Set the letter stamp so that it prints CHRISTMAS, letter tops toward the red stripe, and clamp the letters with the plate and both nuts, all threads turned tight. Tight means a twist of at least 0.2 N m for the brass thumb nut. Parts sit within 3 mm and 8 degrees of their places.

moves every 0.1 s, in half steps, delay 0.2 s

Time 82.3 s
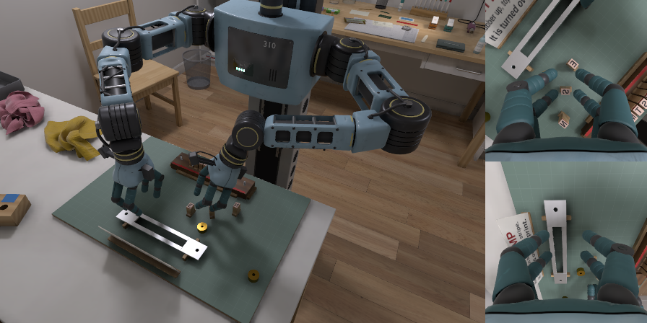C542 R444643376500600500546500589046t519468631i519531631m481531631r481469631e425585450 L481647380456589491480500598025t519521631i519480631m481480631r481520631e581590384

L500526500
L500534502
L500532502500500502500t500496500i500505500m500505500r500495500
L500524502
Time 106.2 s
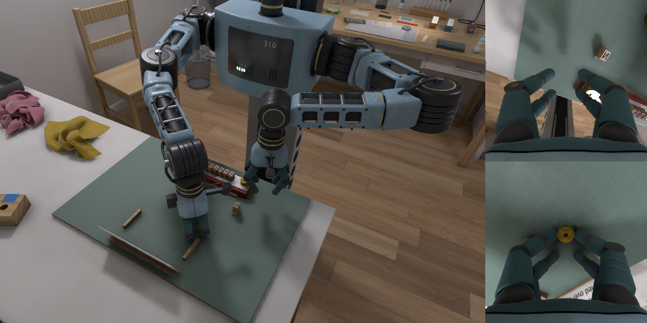C542 R475659368500600500530500405022t519481631i519519631m481519631r481481631e448592439 L517643391500600500400500505032t519524631i519476631m481476631r481524631e593580388

Rt500519490i500470484m500472485r500528485
Rt500515493i500476488m500482491r500518491
Rt500515495i500477490m500490496r500510496
R498496502t500514495m500491496r500509496
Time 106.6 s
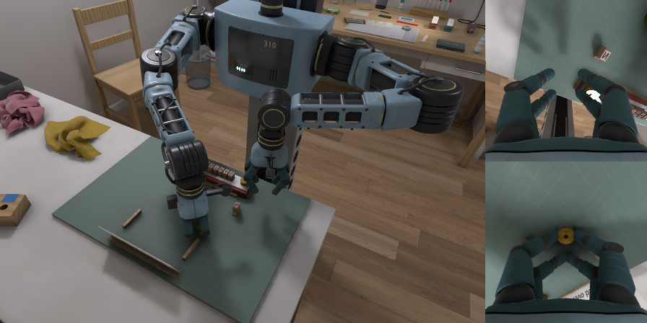C542 R475659368500600500530500405017t519483630i519517630m481505626r481494626e449593439 L517643391500600500400500505032t519524631i519476631m481476631r481524631e593580388

R498486502i500478490m500491496e504486498
R498472504t500513496i500479492m500492497r500508497e498478500
R498452508500498500500t500512496i500481492m500494497r500506497
R495434516500496500500t500511496i500482493m500495498r500505498 L498500506
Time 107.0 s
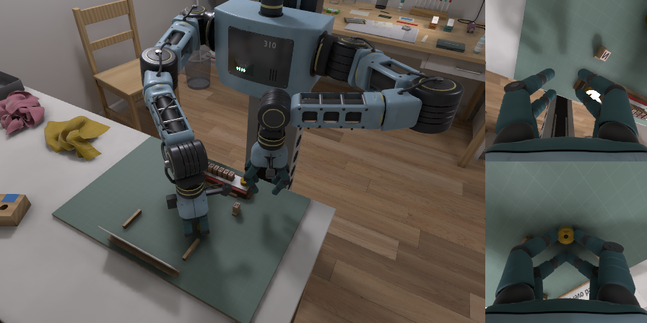C542 R475658368500600500530500405017t519483630i519517630m481506627r481494626e449592439 L517643391500600500400500505032t519524631i519476631m481476631r481524631e593580388

R486430537500488500500t500509497i500484494m500497499r500503499 L489500517
R475436565500480500500t500508498i500486495m500499500r500501500 L476500535
R461456594500470500500t500507498i500487496m500499500r500501500 L453502564
R452476618500464498500t500506498i500489496m500501500r500499500 L438508587498498500500e419492480
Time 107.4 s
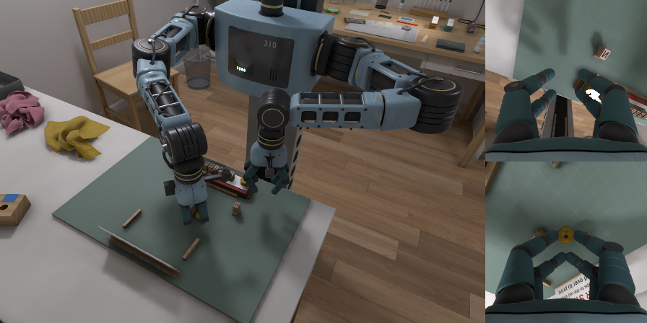C542 R474649371500600500534500406018t519483630i519517631m481506627r481494627e444587440 L517644392500600500400500505032t519524631i519476631m481476631r481524631e593580388

R447488632502460498500i500490497m500502501r500498501 L438514587e411494484
R445496637502458498500t500505499i500491497m500503501r500497501e392486585 L450520572
R447498640502456500500i500492498m500503501 L472516545
R449500638502456500500r500498501 L489510523502500500500
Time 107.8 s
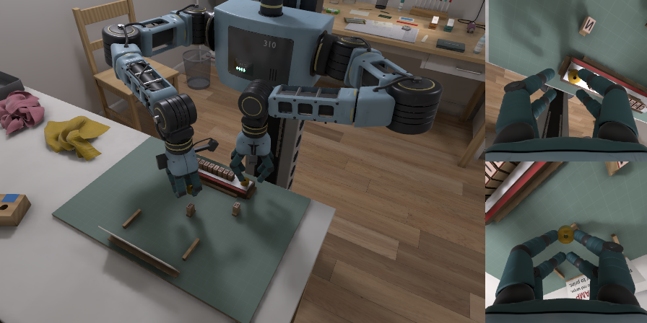C542 R467645386500600499549499413018t519483631i519517631m481508628r481492628e425582450 L509645402500600499400500505032t519524631i519476631m481476631r481524631e582578385

R451502634504456500500 L498504510
R454504624504460500500t500504499i500493498m500502501r500498501
R461506600504468500500
R472508573504476500500t500503499i500494498m500503501r500497501
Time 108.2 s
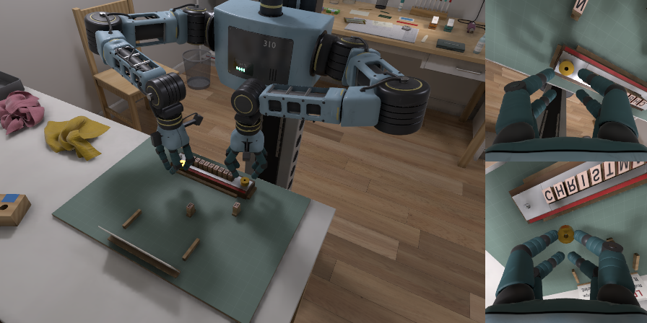C542 R458645410500600499571499429019t519482631i519518631m481510629r481490629e409581466 L505647408500600500400500504032t519524631i519476631m481476631r481524631e576579384

R484508543
Ri500495498r500497500
Rr500499500
Rt500504499i500493498m500499500r500501500
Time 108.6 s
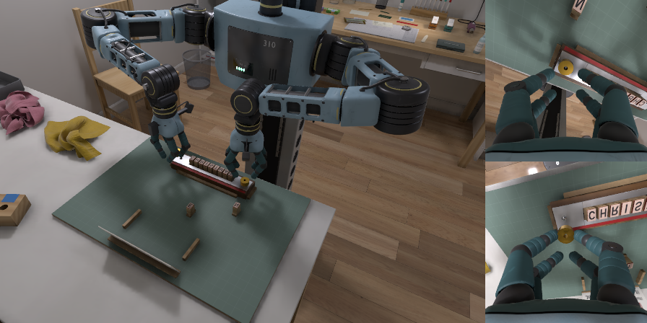C542 R453646421500600500579500439019t519482631i519518631m481512630r481488630e402582477 L505647408500600500400500504032t519524631i519476631m481476631r481524631e576579384

Rt500506498i500490497m500497499r500504499
R502498502i500489496m500496498r500505498
Rt500507498m500496499
Ri500490497r500502499
Rt500506498m500499500 L502500500
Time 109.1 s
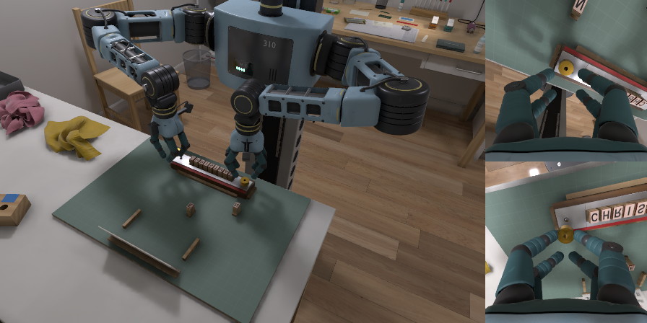C542 R453646421500600500579500439019t519482631i519517631m481511629r481489629e402582478 L505647408500600500400500504032t519524631i519476631m481476631r481524631e576579384

R502498502i500491497m500501500r500499500
Rt500505499i500492498m500502501r500498501
Rt500504499
Ri500493498m500502501r500498501
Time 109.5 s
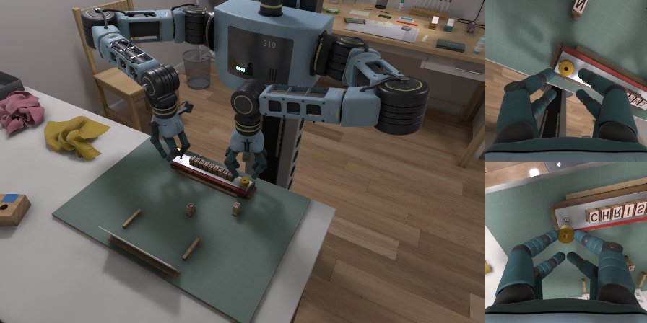C542 R453646421500600500579500439019t519482631i519517631m481509629r481491628e402582478 L505647408500600500400500504032t519524631i519476631m481476631r481524631e576579384

Rr500498501
Rt500504499i500494498m500503501r500498501
R504502504t500503499i500495498r500497501
R511506513498500500500m500503501
R515512517
R513514517i500494498m500501500
R509512512t500505499i500492498m500498499r500502500
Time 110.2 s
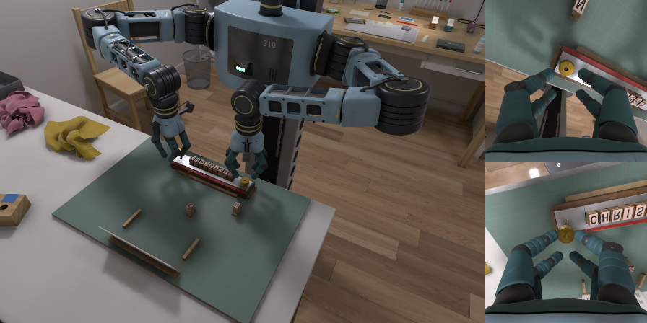C542 R454647422500600500579500439019t519482631i519518631m481513630r481487630e402582478 L505647408500600500400500504032t519524631i519476631m481476631r481524631e576579384

R506510508i500491497m500497498r500503499
R504510504t500506498m500496499r500504499
R502508502t500505498m500498499r500502499
R500508502i500493498m500500501r500499500
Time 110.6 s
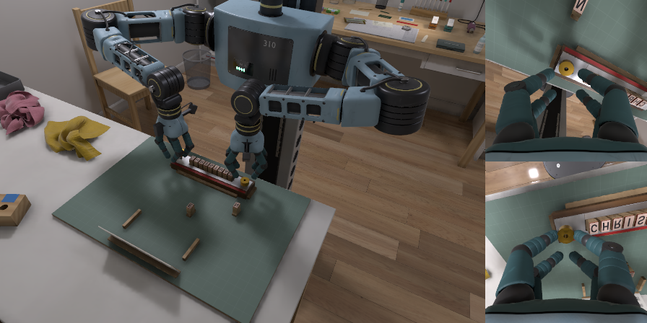C542 R455649424500600500579500439019t519482631i519518631m481512629r481488630e402583478 L505647408500600500400500504032t519524631i519476631m481476631r481524631e576579384

R500508502t500503499i500494498m500502501
R500510502e504498494
R502508502t500504499i500493498
R502506500t500505499i500492498m500499500r500501500
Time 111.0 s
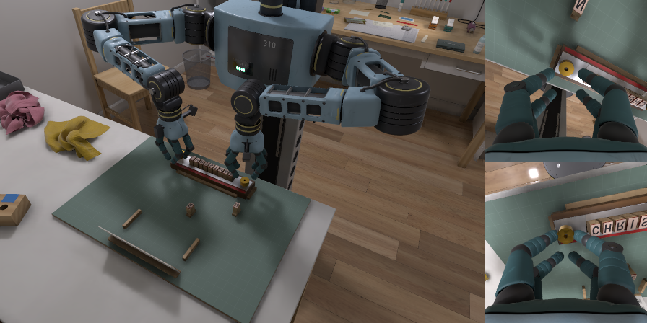C542 R455650424500600500579500439019t519482631i519518631m481511630r481489629e402584478 L505647408500600500400500504032t519524631i519476631m481476631r481524631e576579384

Ri500491497m500498499
hold
Ri500492498m500500499
Rt500504498i500494498m500502500r500498500
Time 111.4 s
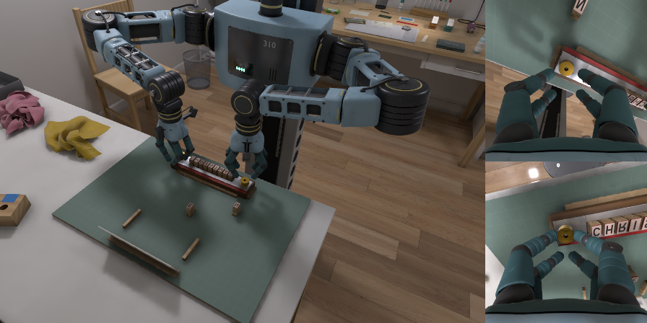C542 R455651424500600500579500439019t519482631i519517631m481511629r481489629e402583478 L505647408500600500400500504032t519524631i519476631m481476631r481524631e576579384

Rt500503499i500495498m500503501r500497501
R500500502500502500500m500503501 L502500500t500499500r500499500
R498500504500522500500t500505499i501492498m500499500r500501500 L502510500
R494500508500548500500t500507498i501489497m500496499r500505499 L502518500
R491500514500586500500i501489496m500495498r500506498 L502524502
R491500518500618500500r500504499e495500514 L500520502t500494500i500506500m500505500r500494500
R493500522500638500500t500505499i501491497m500501500r500499500 L500516502
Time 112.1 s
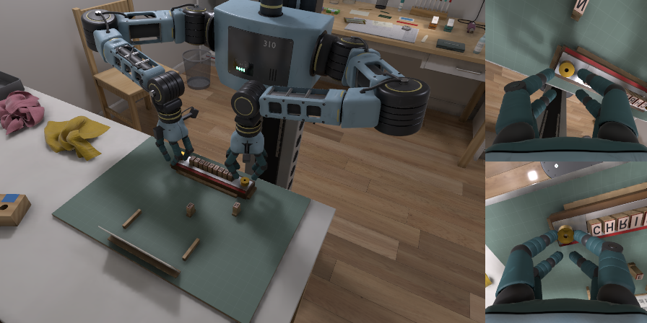C542 R455652424500600500573500431019t519482631i519517631m481512629r481488630e402584478 L505648407500600500400500504031t519524631i519476631m481476631r481524631e576580384

R497498524500646500500t500504499i501493498m500503501r500496501 Lt500494500i500506500r500494500
R501498526500648500500t500503499i501495498m500504502r500495501 L502506502t500499500i500504500m500505500
R505500524500650500500m500504501r500496501e495502512 Lt500493497i500510496m500509497r500490496
R511500523500650500500i500495498m500503501r500497501e498500506 Lt500487494i500520491m500517493r500482492
